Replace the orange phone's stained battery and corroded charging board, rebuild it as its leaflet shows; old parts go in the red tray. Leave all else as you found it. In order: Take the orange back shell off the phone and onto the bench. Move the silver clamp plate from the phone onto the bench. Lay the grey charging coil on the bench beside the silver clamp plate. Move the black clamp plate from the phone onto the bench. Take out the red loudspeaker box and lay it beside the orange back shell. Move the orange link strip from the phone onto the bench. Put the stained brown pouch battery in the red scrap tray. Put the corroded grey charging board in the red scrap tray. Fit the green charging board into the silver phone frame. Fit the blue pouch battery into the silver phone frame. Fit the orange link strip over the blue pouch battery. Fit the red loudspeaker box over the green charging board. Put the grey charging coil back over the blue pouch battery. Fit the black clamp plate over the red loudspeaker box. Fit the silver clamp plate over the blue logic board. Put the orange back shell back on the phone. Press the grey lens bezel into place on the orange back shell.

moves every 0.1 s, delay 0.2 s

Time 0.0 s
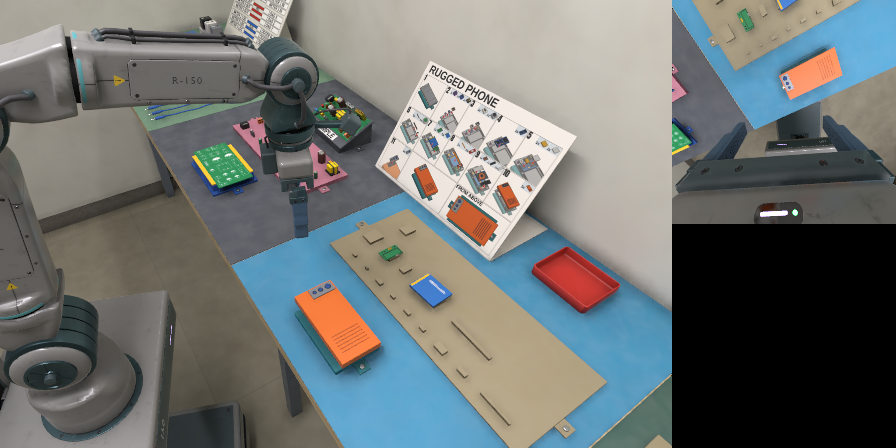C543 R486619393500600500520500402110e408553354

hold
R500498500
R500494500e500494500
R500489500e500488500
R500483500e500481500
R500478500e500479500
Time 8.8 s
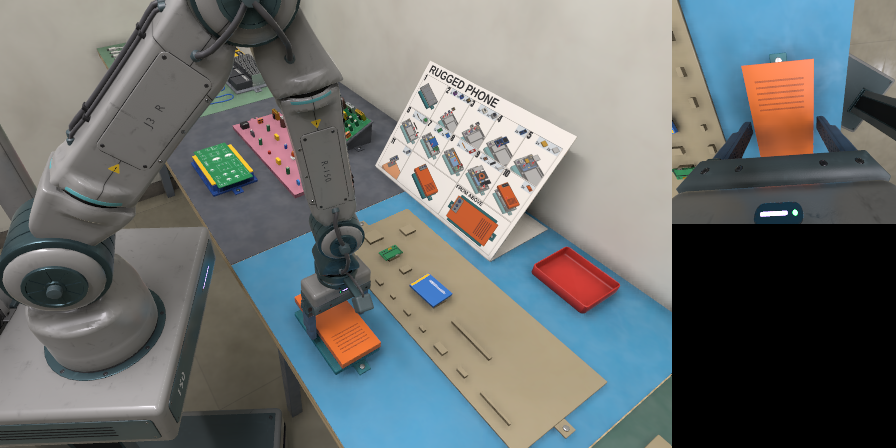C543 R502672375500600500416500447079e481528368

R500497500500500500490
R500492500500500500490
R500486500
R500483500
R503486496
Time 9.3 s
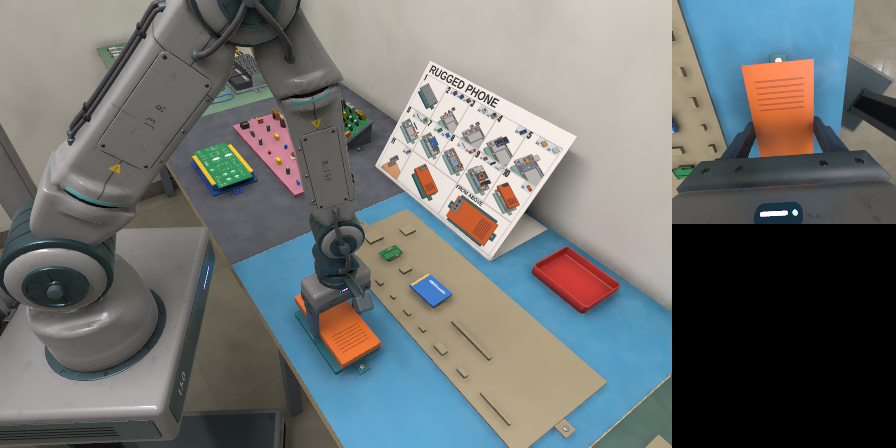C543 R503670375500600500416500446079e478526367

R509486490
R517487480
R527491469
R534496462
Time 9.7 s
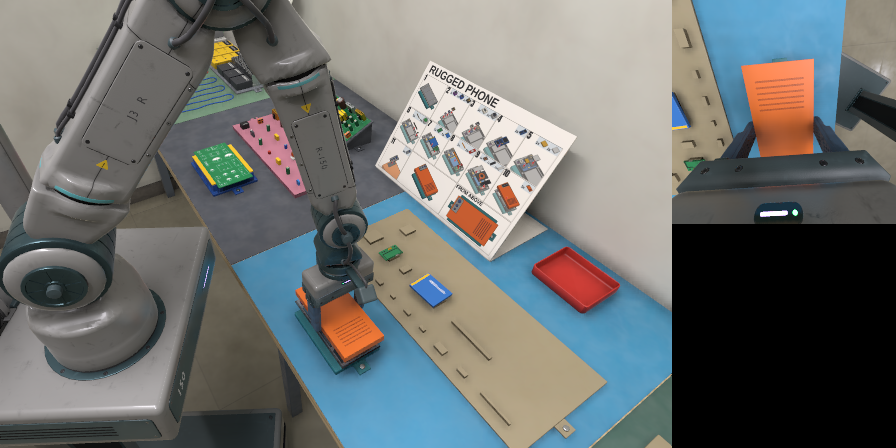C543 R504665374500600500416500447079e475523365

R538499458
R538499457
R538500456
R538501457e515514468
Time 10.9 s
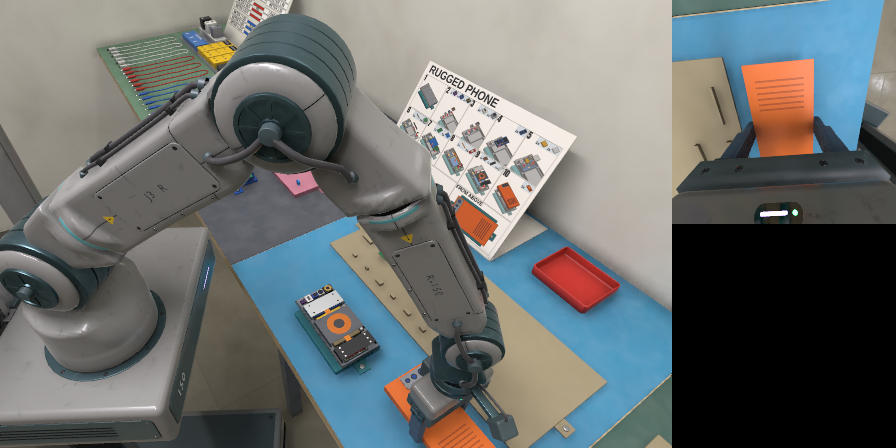C543 R542673330499600500415499447079e494542334

R499507501e503505500
R500504500e502503500
R500502500e501502500
Re501501500
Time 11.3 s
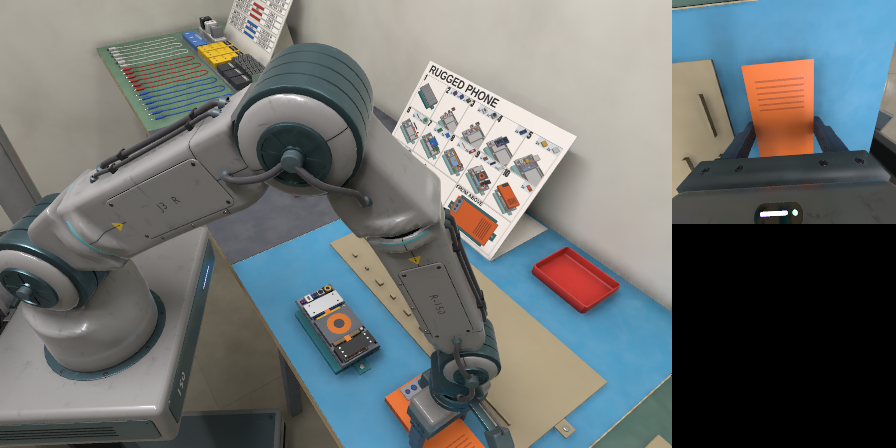C543 R543679330500600500416500446079e497546334

hold
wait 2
R500501500501500500514
R500501500501500500513
hold
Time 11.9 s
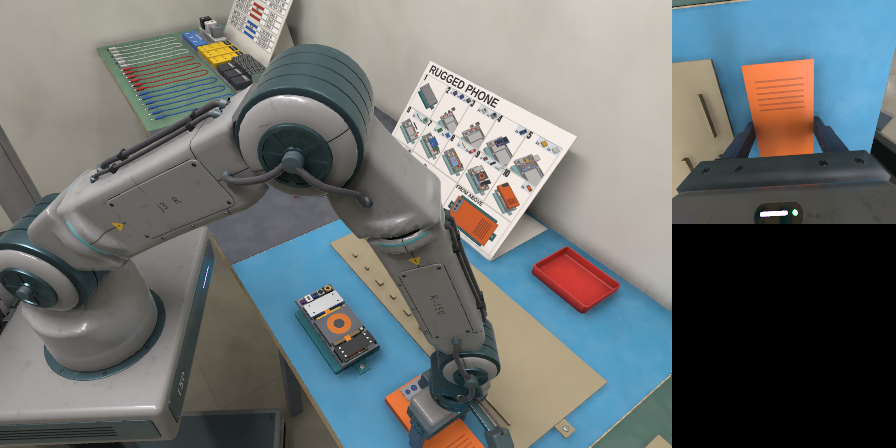C543 R543679330500600500416500447084e497546334

hold
R500498500
R500492500
R499485500
R498477502
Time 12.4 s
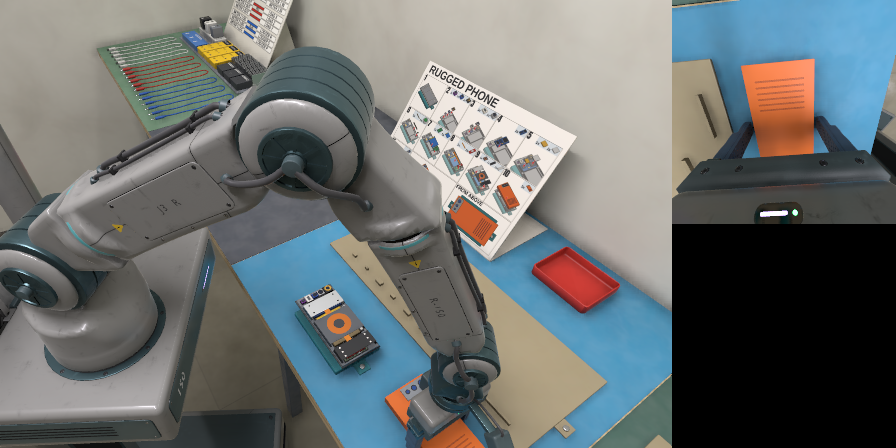C543 R543679330500600500416500446092e497546333

R495472506
R487469516
R478470527499500500488
R469480537
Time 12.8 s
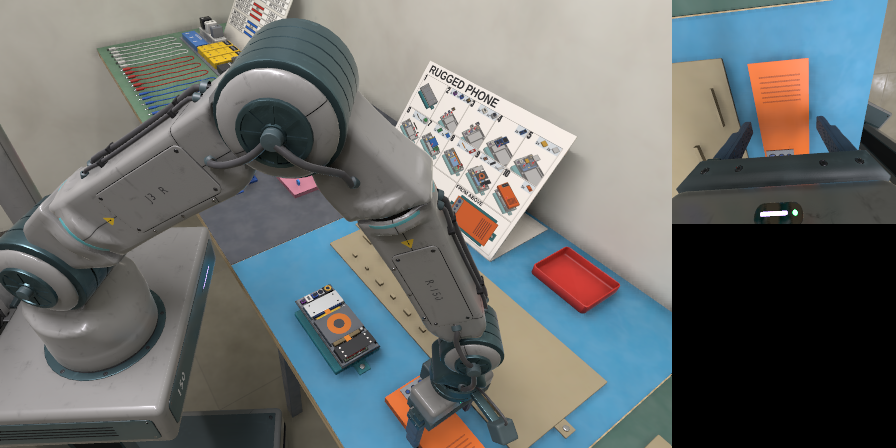C543 R542671330500600500416500446092e493540334

R465490542
R463498544
R463499544
R462500544
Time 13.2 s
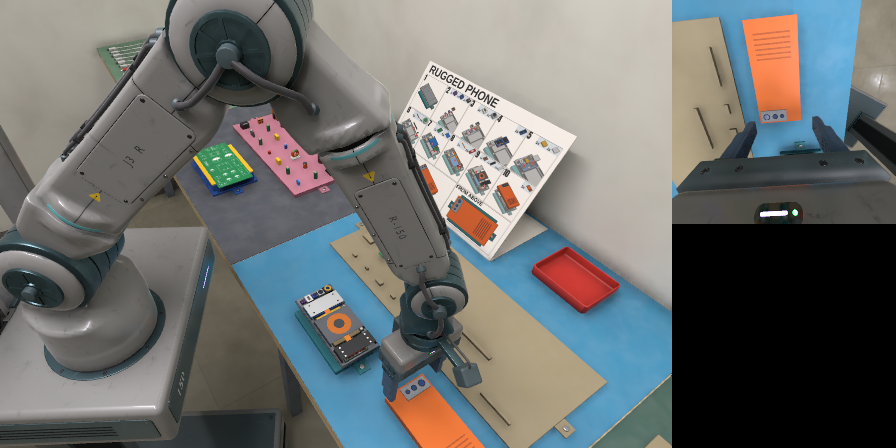C543 R531662344500600500416500446080e484529344

R463499544
R463500544
R463500544
R464503542
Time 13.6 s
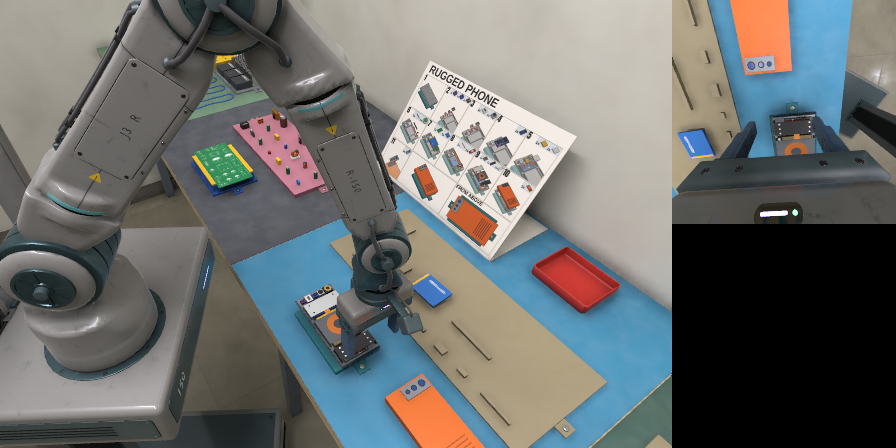C543 R516662362500600500416500446080e478524356

R467505539
R475510529
R484513519
R492510508
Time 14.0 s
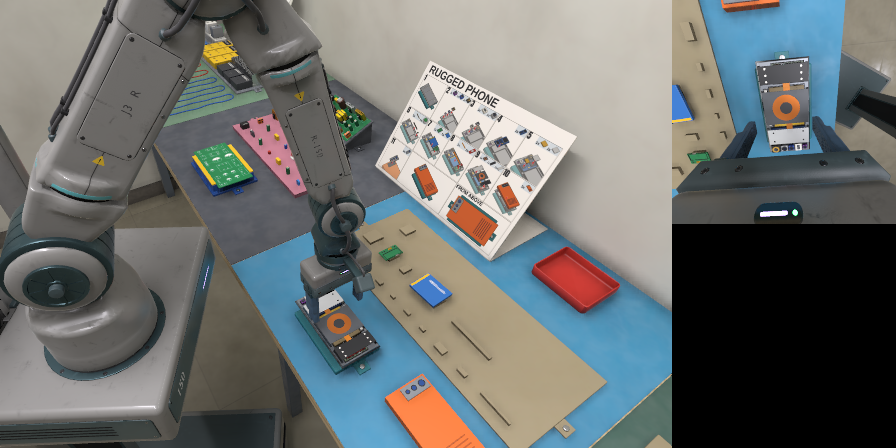C543 R500664381500600500416500446080e472523372

R498504503
hold
hold
R500503500
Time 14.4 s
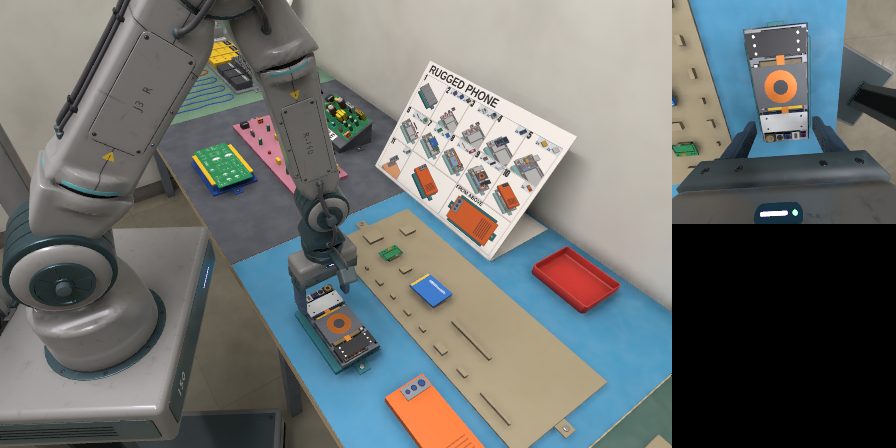C543 R497667384500600500415500447080e473524374

R500506500
R500507500
R500505500
R500503500
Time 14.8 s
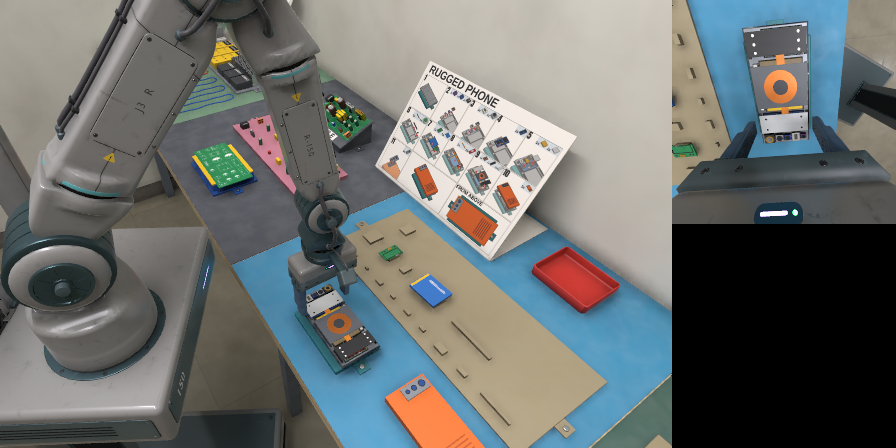C543 R497668384500600500416500447080e475526375

R500503500
R500502500
hold
hold
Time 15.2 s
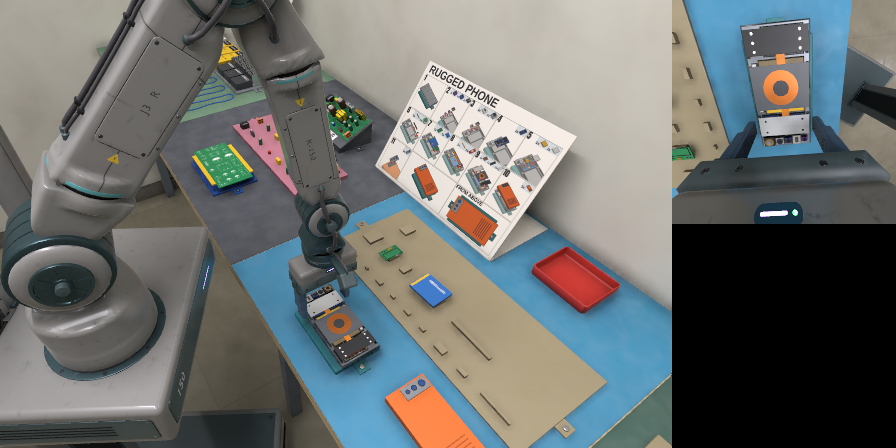C543 R497670384500600500416500446080e476527375

R500500500500500500460
R500500500500500500460
R500500500500500500460
R500500500501500500490
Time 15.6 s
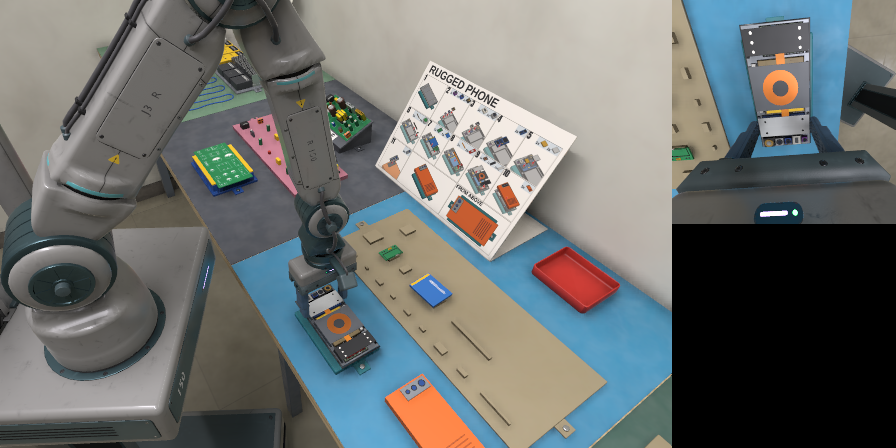C543 R497670384500600500416500446071e476527375

R500498500501500500490
R500494500500500500490
R500489501
R499486502
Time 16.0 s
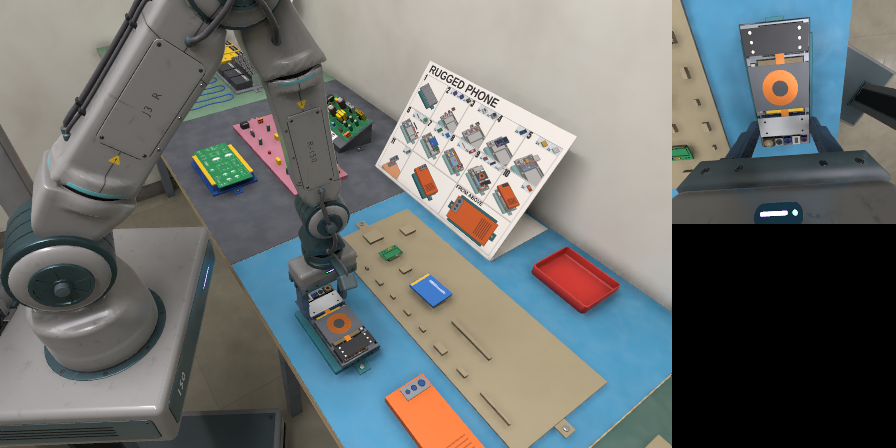C543 R497670384500600500416500446070e476527374

R496488509
R490490520
R485496531
R481503539
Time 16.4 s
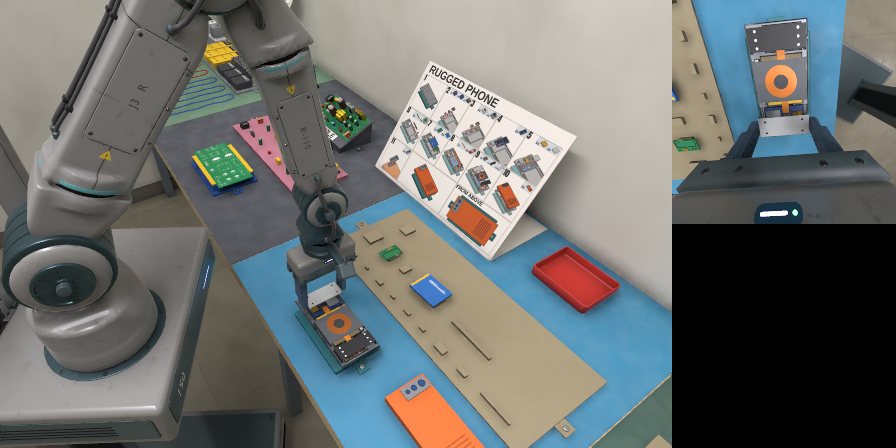C543 R496665387500600500416500447070e472523374

R482515536
R487526527
R492530515
R497525507
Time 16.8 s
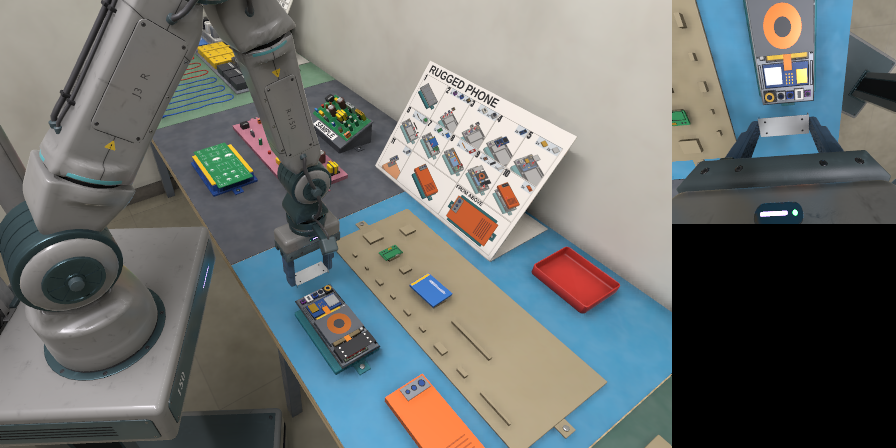C543 R489668401500600500416500446070e467524385

R499517502
R500510500
R500507499
R500505500
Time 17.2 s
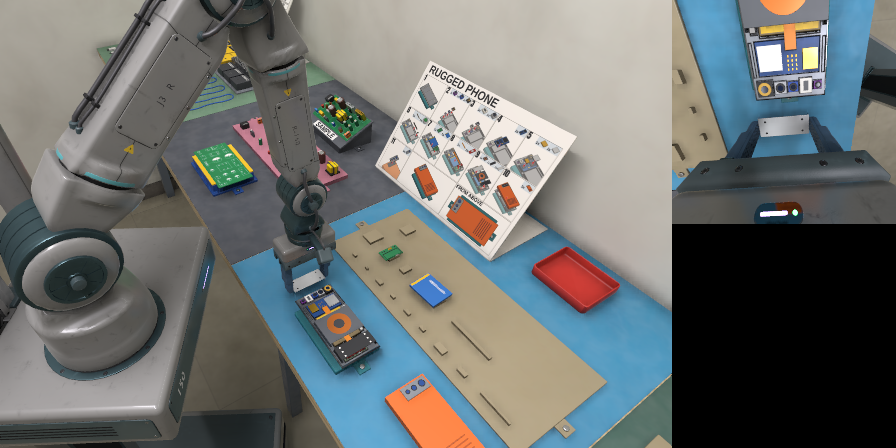C543 R487677404500600500416500446070e472532392

R500504500
hold
hold
R500501500
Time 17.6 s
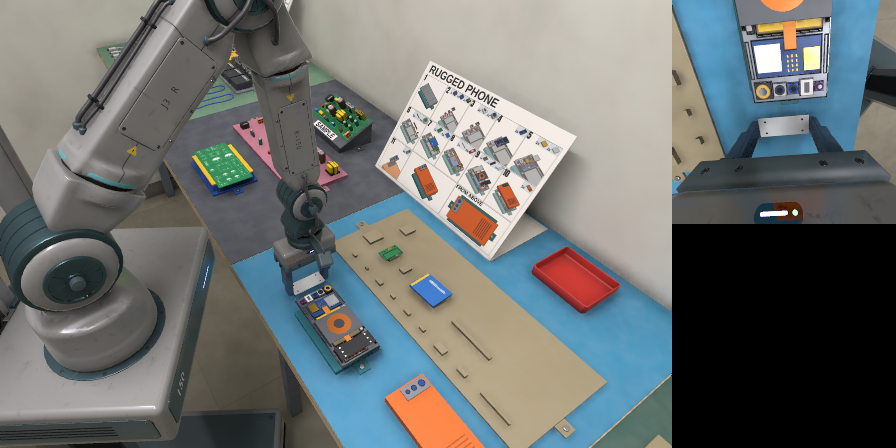C543 R487679404500600500416500446070e474534393

R500501500500500500514
R500501500500500500510
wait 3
R500500500
R500498500
R500492500
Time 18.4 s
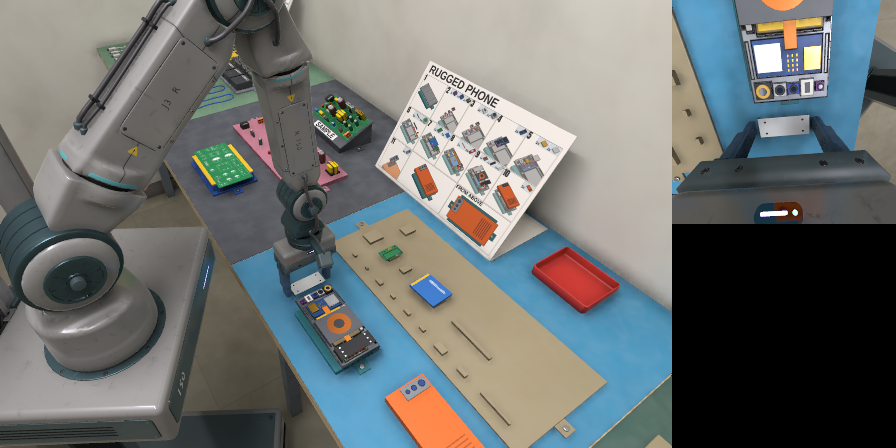C543 R487679404500600500416500446080e474534393

R500485499
R502475495
R505469489
R513469478e491476467
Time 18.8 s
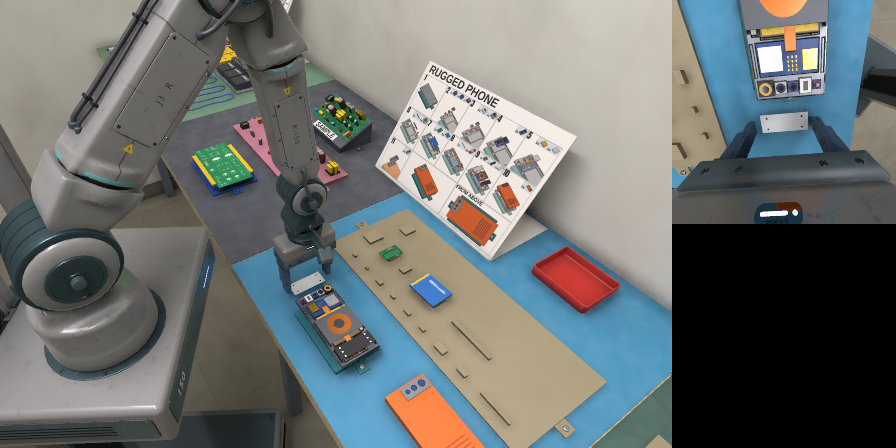C543 R487675404500600500416500446080e472532392

R519474467e498481461
R523484458e507489462
R524494455e512496466
R524502456e517502470
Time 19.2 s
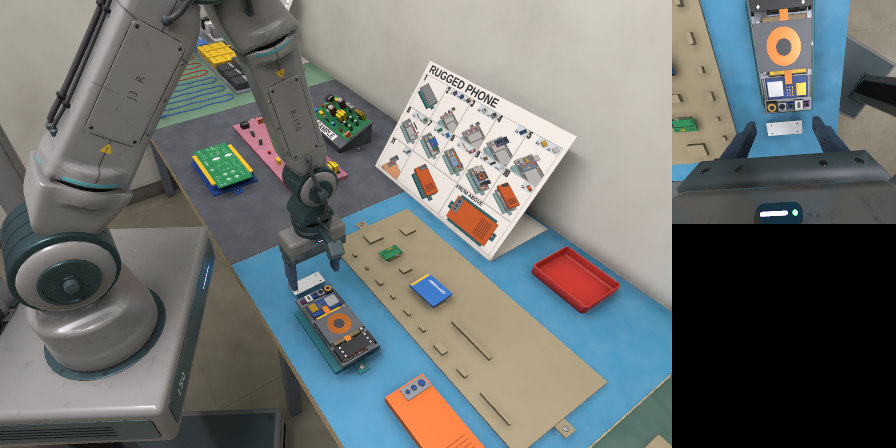C543 R493663393500600500416500446080e468523380

R522506459e518505474
R516510470e518508482
R509513482500500500500e516510491
R504510492
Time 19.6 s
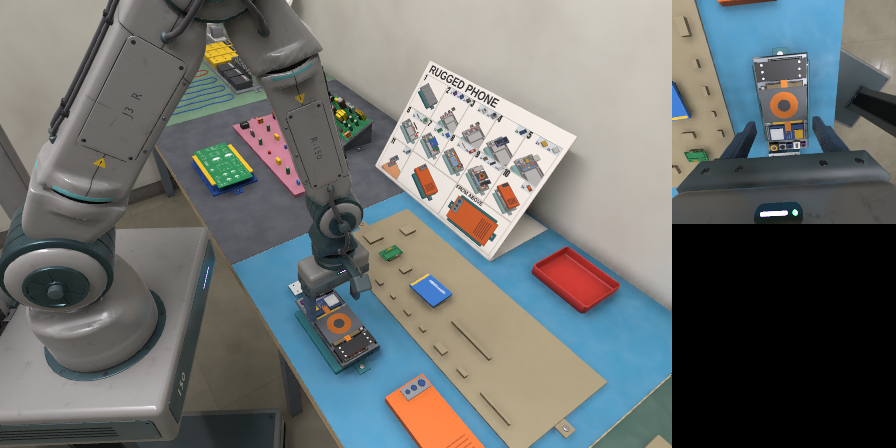C543 R502664376500600500416500446080e473522367

hold
hold
hold
hold
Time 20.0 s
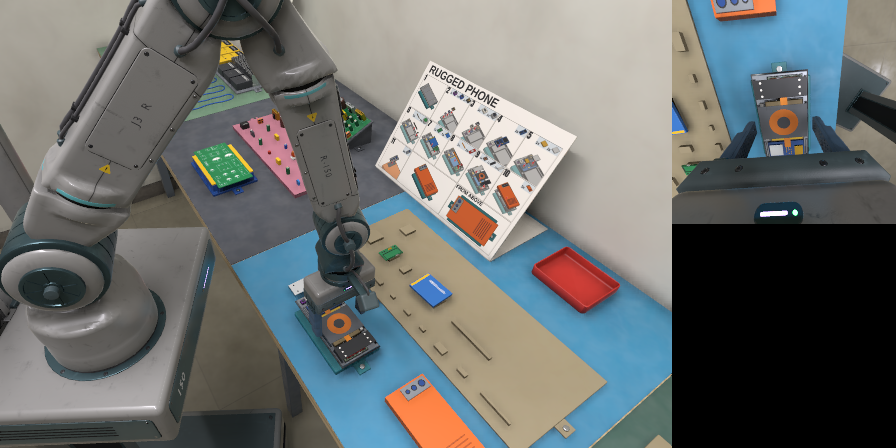C543 R504667373500600500416500446080e478525364

hold
R501503500
R501507500
R500508500
R500507500
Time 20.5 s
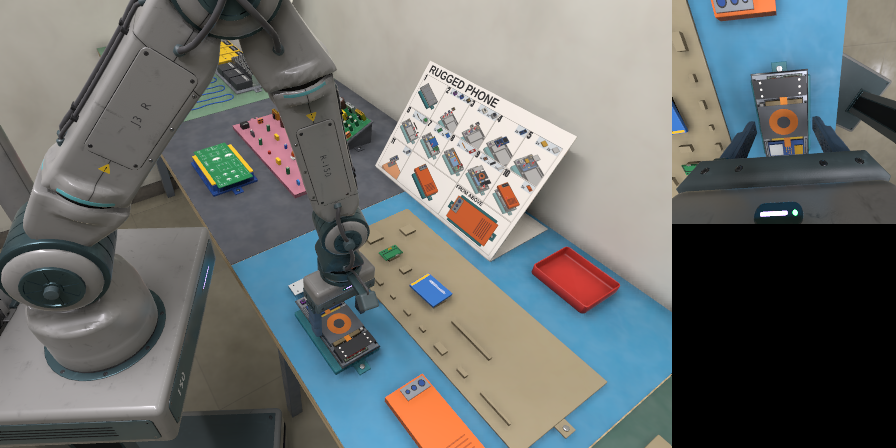C543 R504668373500600500416500446080e479526365

hold
hold
hold
R499500500500500500460
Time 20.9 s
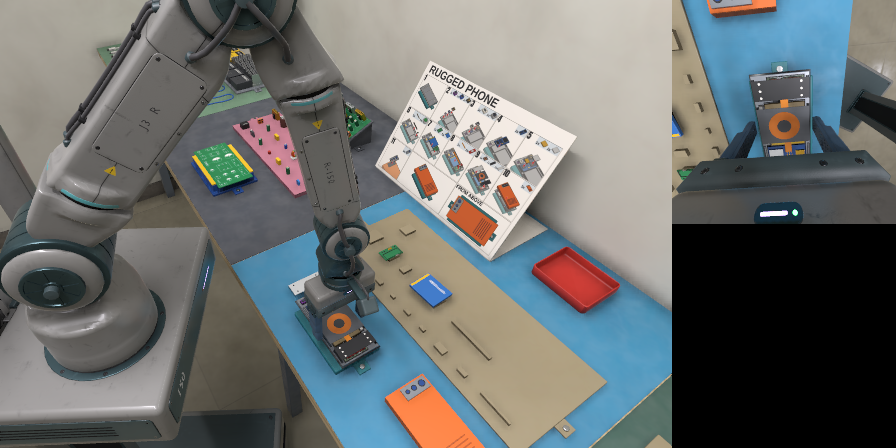C543 R504670373500600500416500446080e480528365

R500500500500500500460
R500500500500500500460
R500500500500500500490
R500497500500500500490
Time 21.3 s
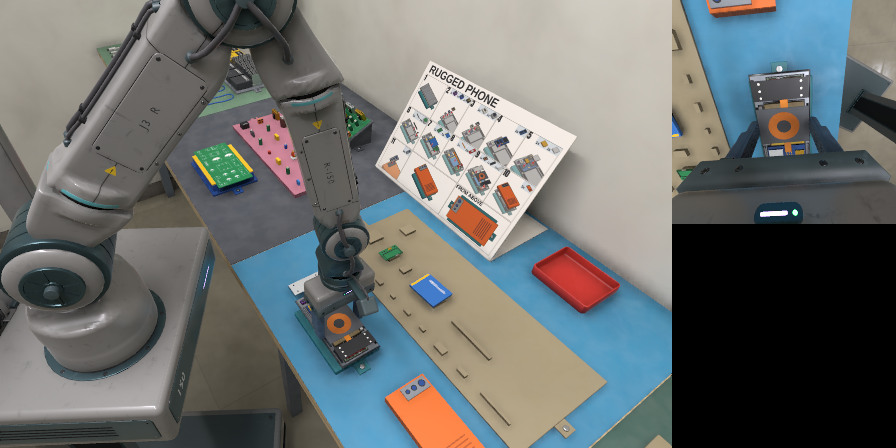C543 R504670373500600500416500446070e480528365

R500493500500500500490
R500488501
R498486503
R494486511
R487488522
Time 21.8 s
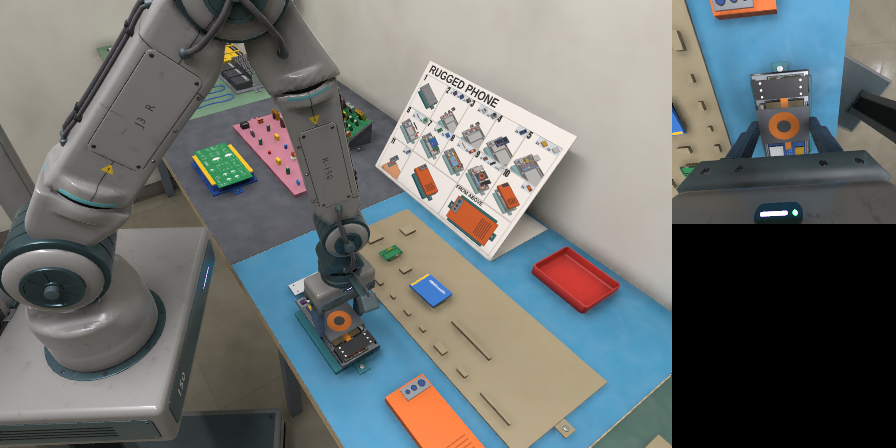C543 R504668373500600500416500446070e478526365

R481491534
R476495543
R473497547
R472499548
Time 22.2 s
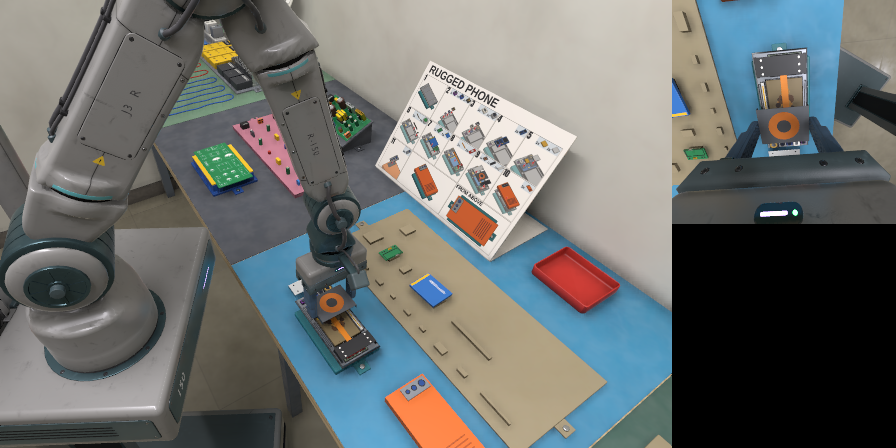C543 R499663381500600500416500446070e471522370

R473502547
R474507546
R477516541
R481527533
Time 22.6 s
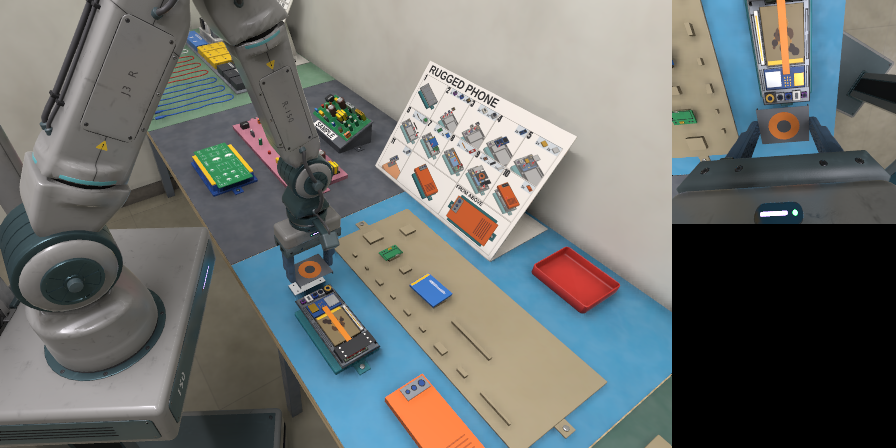C543 R488662400500600500416500446070e463522383

R487531522
R493528512
R498520504
R500513500
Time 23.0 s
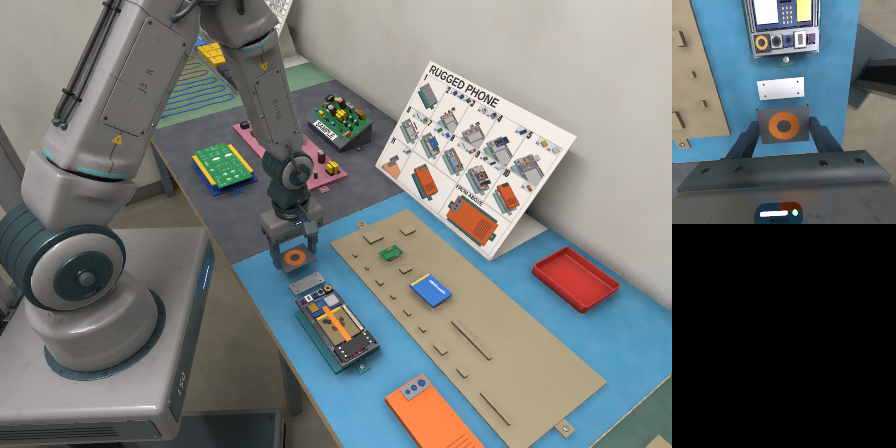C543 R480672414499600500416499446070e462529397

R500508499
R500506500
R500504500
hold
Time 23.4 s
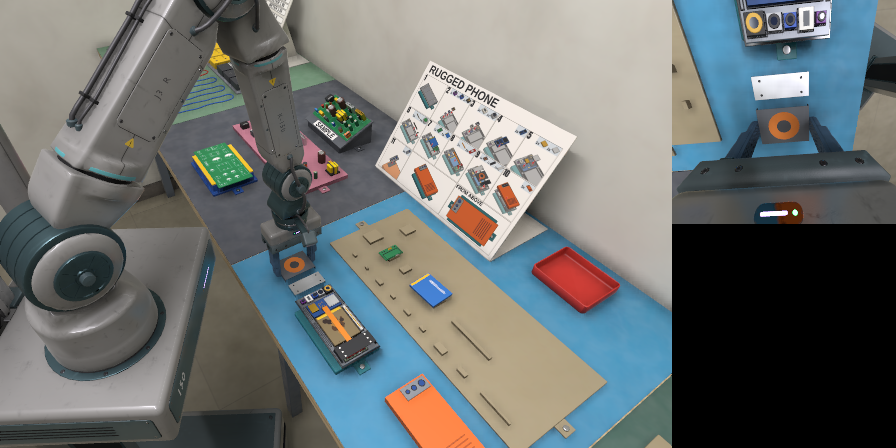C543 R480678415499600500416500446070e466534401

hold
R500501500
R500500500500500500514
R500500500500500500510
hold
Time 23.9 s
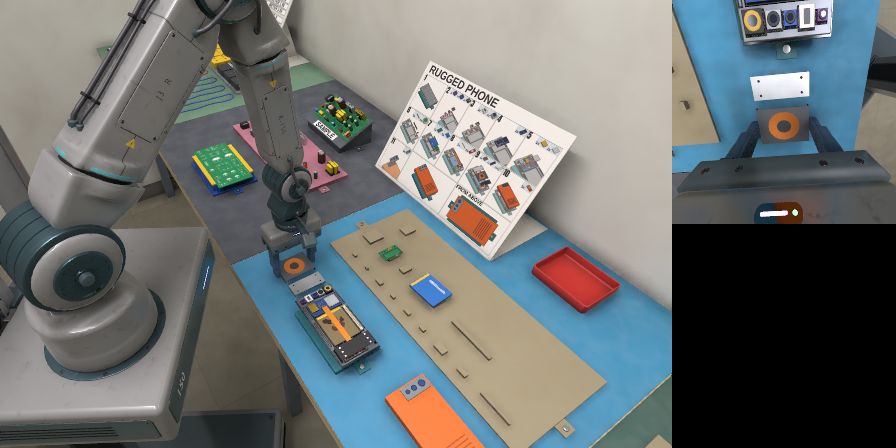C543 R480679416500600500416500446084e466535401

hold
hold
R500500500500500500506
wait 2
R500499500
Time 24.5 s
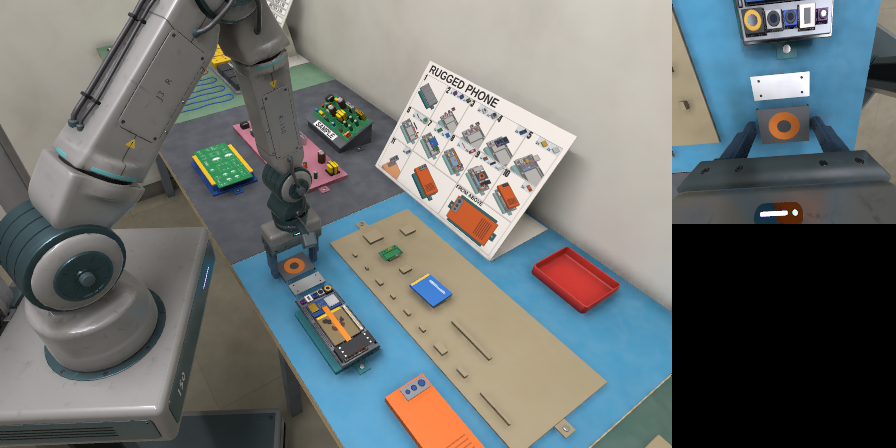C543 R480679416500600500416500446080e466535401

R500492499
R501483498
R503472494
R507466487
R515468475
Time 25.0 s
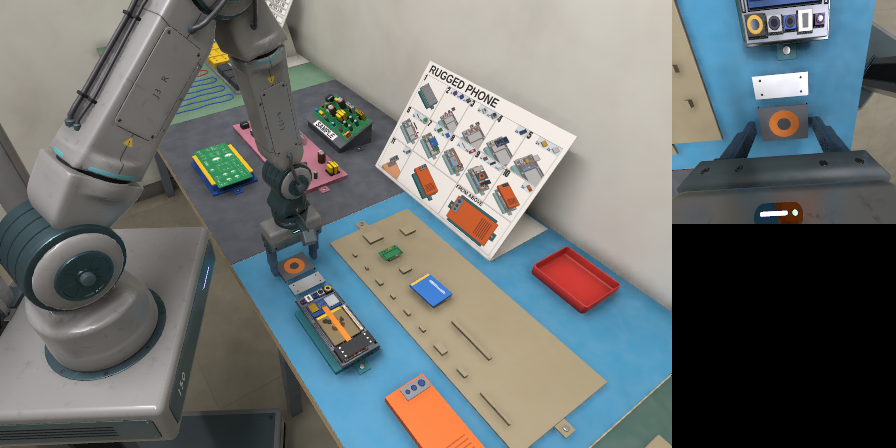C543 R480676415500600500416500446080e465532399

R523476463
R527487455
R528495452e521495463
R528499451
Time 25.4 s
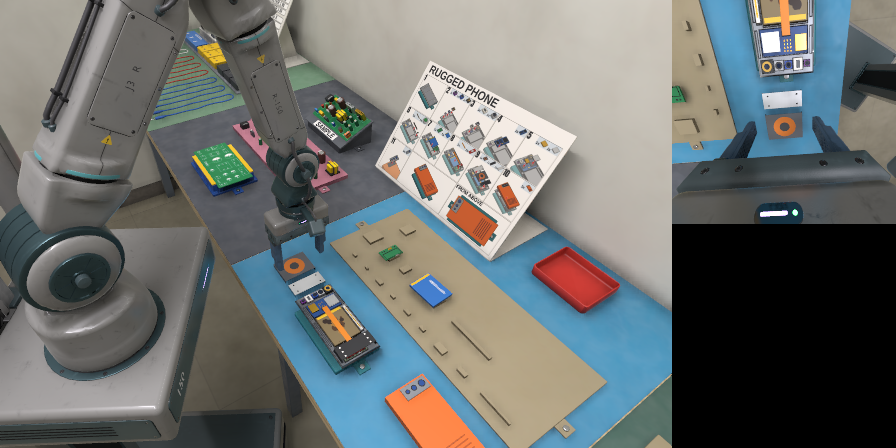C543 R487663404500600501416500446080e463522384

R528500451
R528500451
R528501452
R527503453
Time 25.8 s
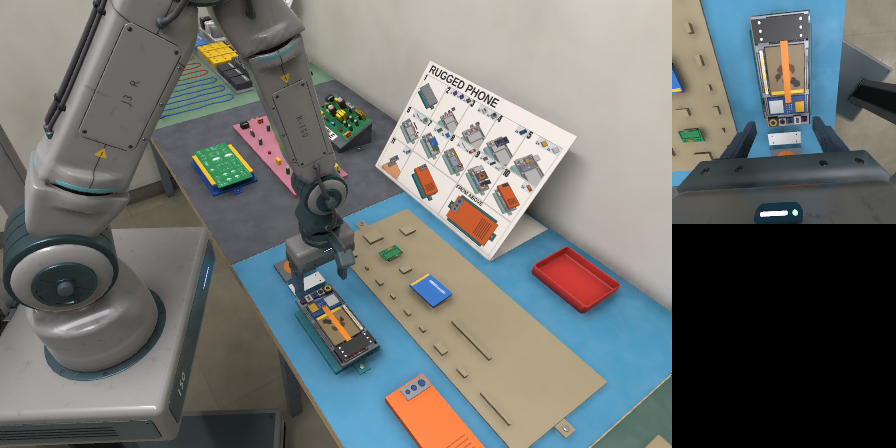C543 R498662384500600500416500446080e471521369

R525506457
R518511468
R512513480
R505510491
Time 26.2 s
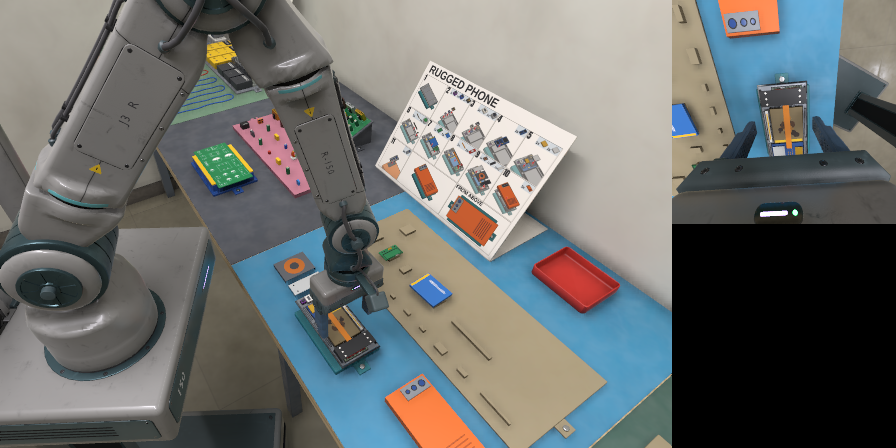C543 R509664366500600500416500446080e478524357

hold
hold
hold
hold
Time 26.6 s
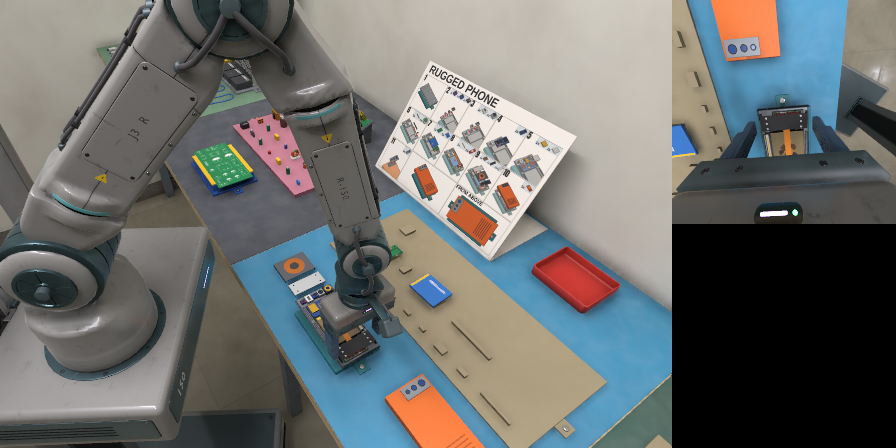C543 R511667362500600500416500446080e481526356

R500504500
R500507500
R501508500
R501506500
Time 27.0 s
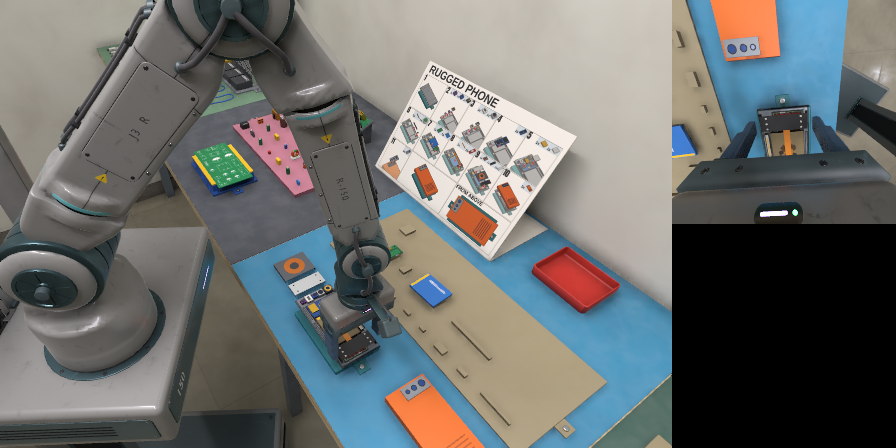C543 R511668362500600500416500446080e482527356

hold
hold
hold
R499500500500500500460
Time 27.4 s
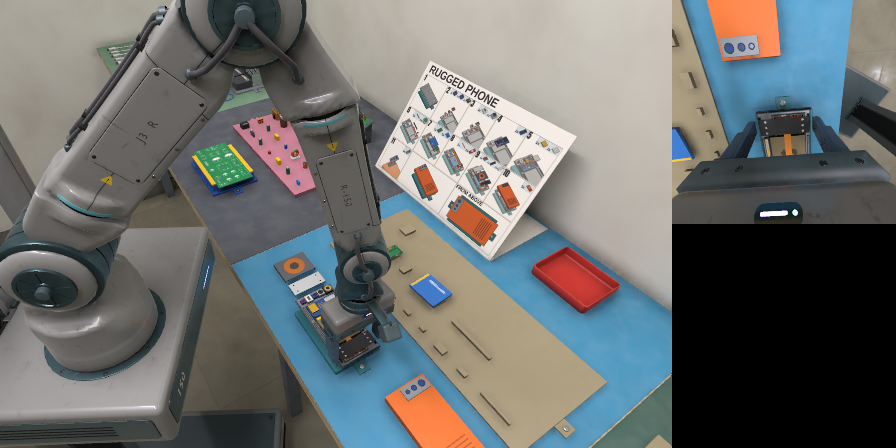C543 R511670362500600500416500446080e483529357

R500500500500500500460
R500500500500500500460
R500500500500500500490
R500497500500500500490
R500493500500500500490
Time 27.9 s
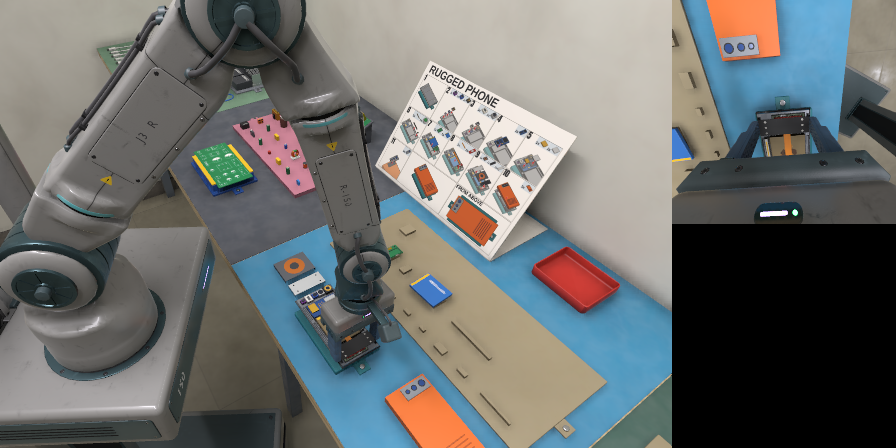C543 R511670362500600500416500446070e483528357

R500489498
R500487495
R502489485
R504493471
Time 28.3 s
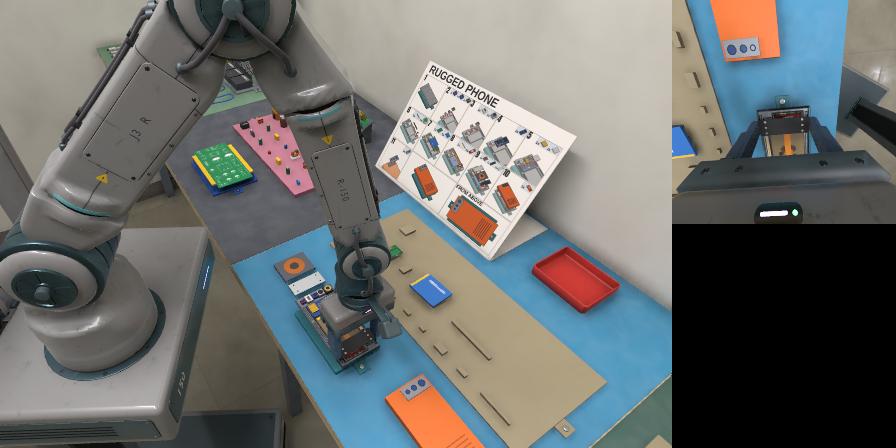C543 R511666361500600500416500446070e480526356

R504504463
R504520465
R502530475
R501530487500500500500
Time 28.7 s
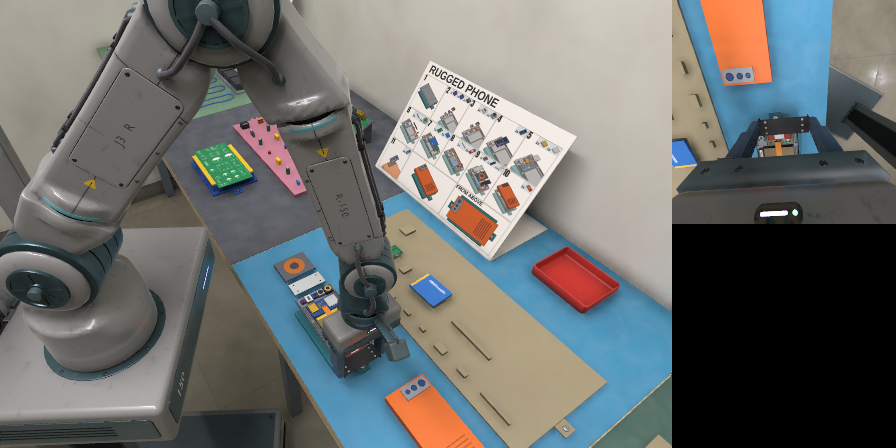C543 R512666350500600500416500446070e480525349

R500522495
R500513499
R500507500
R500506500
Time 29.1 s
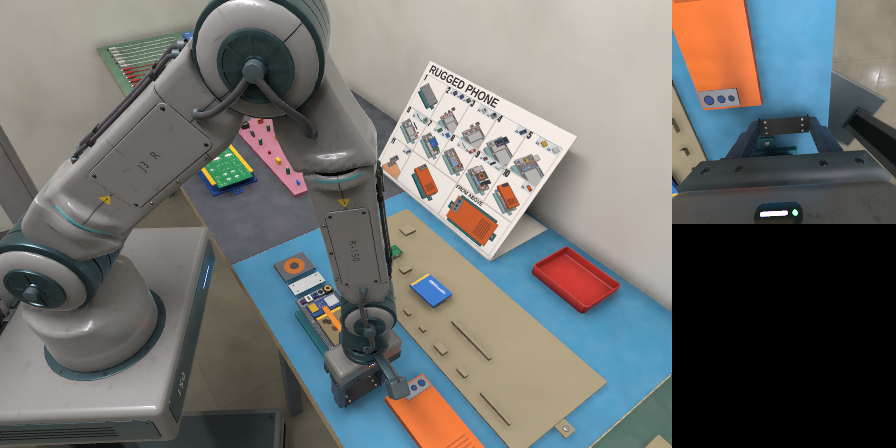C543 R513677345499600500416500446070e489534344

R500505500
hold
hold
R500502500
R500501500501500500514
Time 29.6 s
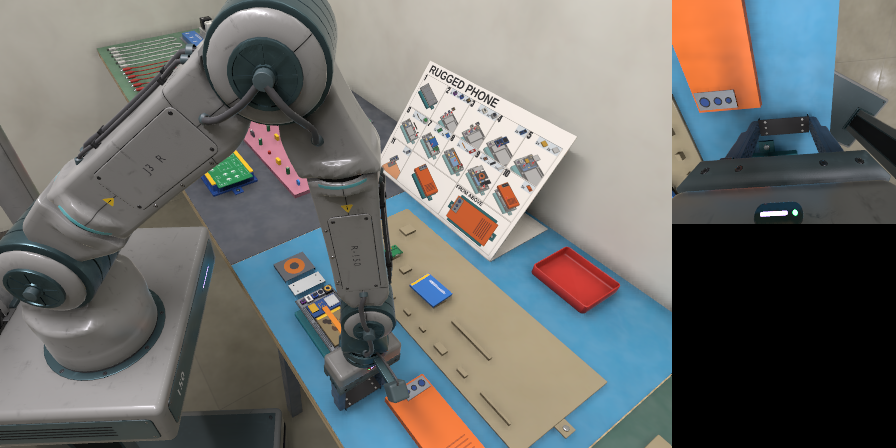C543 R513679345500600500416500446070e490535344

R500501500501500500510
hold
hold
R500498500
R500492500
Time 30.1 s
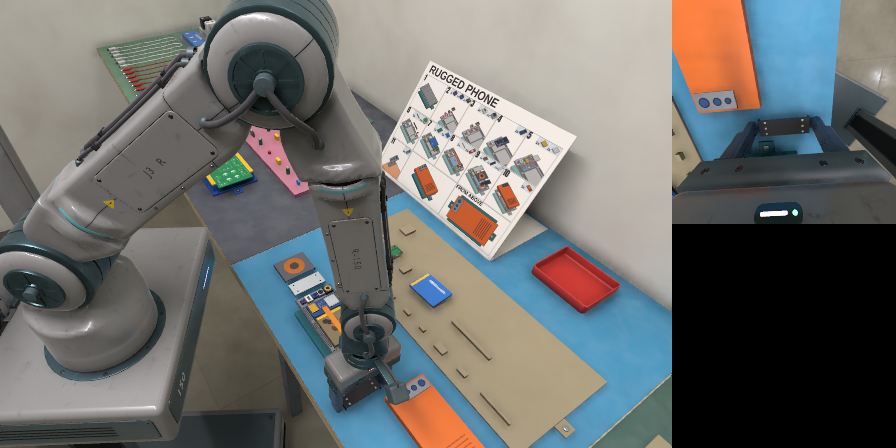C543 R513679345500600501416500446080e490536343

R500484501
R499474504
R499467510499500500500
R496472523
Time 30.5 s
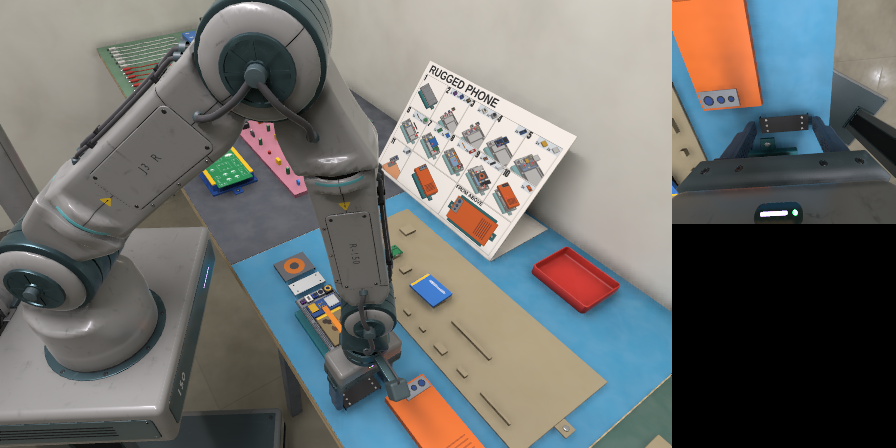C543 R513676345500600501416500446080e488533343

R494483534499500500465
R494497533
R497505524
R498507512
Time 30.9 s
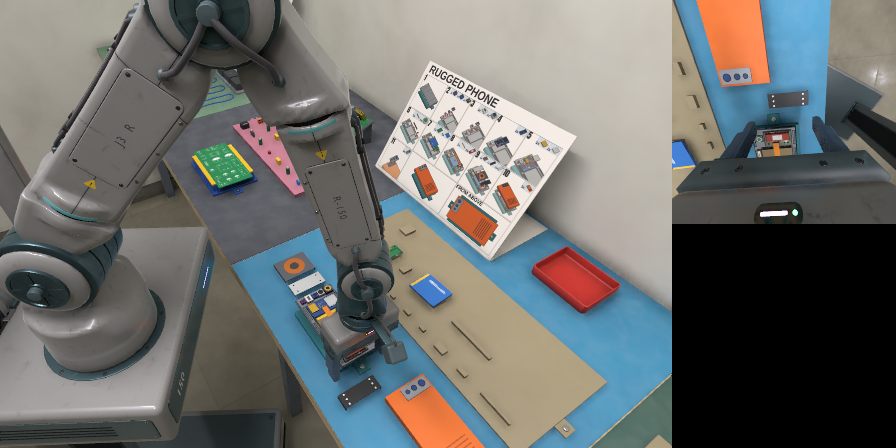C543 R511665355500600500416500447063e479525353

hold
hold
hold
hold
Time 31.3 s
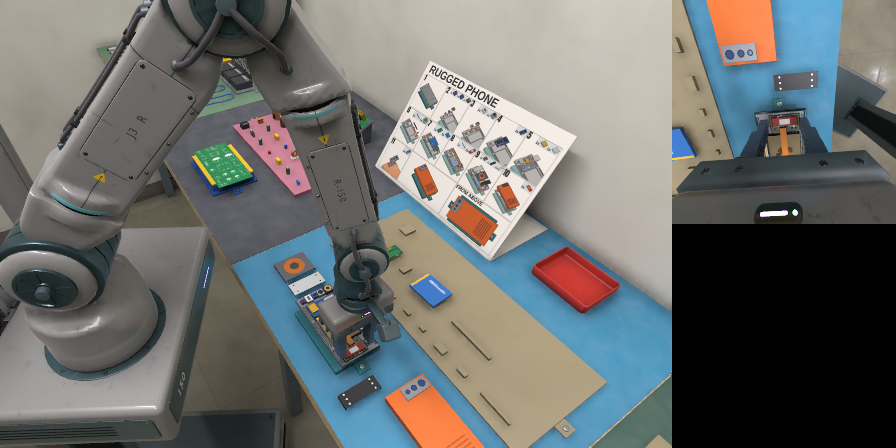C543 R510667360500600500416500447045e480526356

hold
R499504499
R500508499
R500508500
R501505500
